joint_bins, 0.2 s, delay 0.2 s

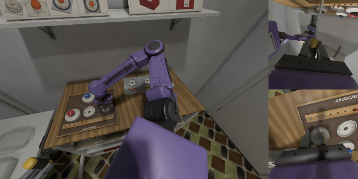R joints 132 63 37 129 -62 -82 129, 392 -258 98, -1 -1 -100, 76 65 -1, 20. L joints 79 73 76 122 14 -47 -103, 396 81 193, 0 -100 -6, 100 0 0, 29. Torso joints 804. Base. Head -62 49. Camera 86 -69 647, 30 -58 -76, -89 -46 0

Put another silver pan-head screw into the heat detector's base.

121 122 128 125 122 135 130 54 128 128 128 128 128 128 128 0 128 128 128 128 128 128
